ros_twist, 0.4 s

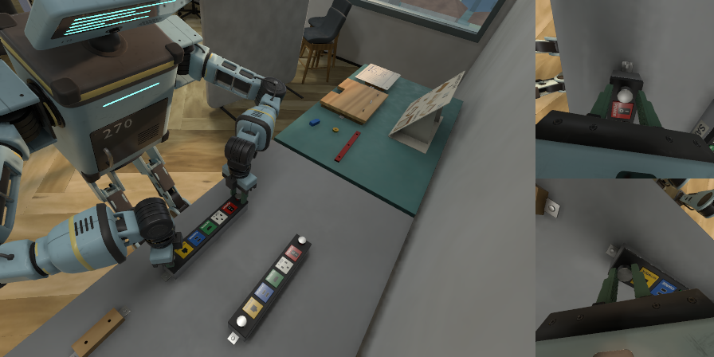R 449 -184 75, -2 3 -100, -73 69 3, 24. L 447 110 74, 0 0 -100, 100 -8 0, 40. Base. Camera 811 -338 805, -34 58 -74, 80 59 10

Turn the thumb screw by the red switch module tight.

right_twist: {linear: {x: 0.000, y: 0.000, z: -0.012}, angular: {x: 0.00, y: 0.00, z: 0.00}}
right_gripper: {position: 0.000}
left_twist: {linear: {x: 0.000, y: 0.000, z: 0.000}, angular: {x: 0.00, y: 0.00, z: 0.00}}
left_gripper: {position: 0.040}
cmd_vel: {linear: {x: 0.000, y: 0.000}, angular: {z: 0.000}}
